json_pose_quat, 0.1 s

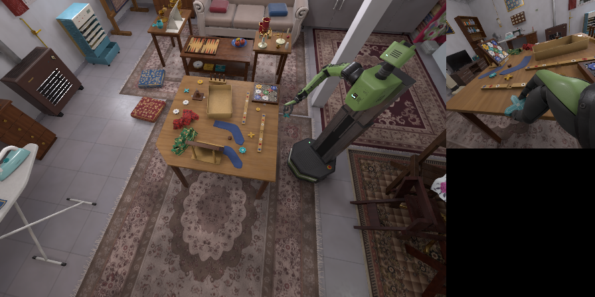R 377 -304 131, 47 60 -64, 79 -61 0, 15, tips 16 25 124, 16 64 125, 7 45 63, -10 43 55. Base. Camera 1327 484 1482, -18 -46 -87, -91 41 -3
{"arm": {"position": [0.377, -0.304, 0.131], "rotation": [0.185, -0.814, -0.399, -0.379], "gripper": 0.015, "thumb": [0.016, 0.025, 0.124], "index": [0.016, 0.064, 0.125], "middle": [0.007, 0.045, 0.063], "ring": [-0.010, 0.043, 0.055]}, "base": [0.000, 0.000, 0.000]}

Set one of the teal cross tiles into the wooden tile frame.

{"arm": {"position": [0.370, -0.306, 0.133], "rotation": [0.185, -0.813, -0.399, -0.381], "gripper": 0.000, "thumb": [0.018, 0.041, 0.120], "index": [0.018, 0.047, 0.120], "middle": [0.007, 0.046, 0.063]}, "base": [-0.032, 0.001, -0.090]}
